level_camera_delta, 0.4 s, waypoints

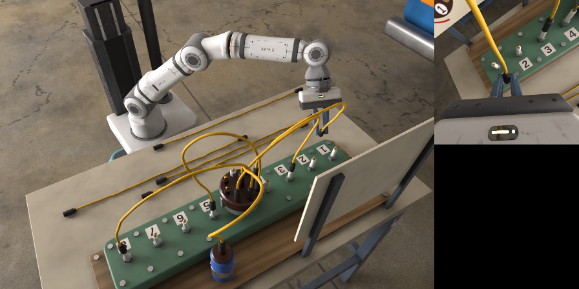R 288 725 676, 12 85 -52, -99 13 -1, 14. Base. Camera 867, -2 76 65, 100 3 0

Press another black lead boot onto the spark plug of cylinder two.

R477483456470486506486 B500500500
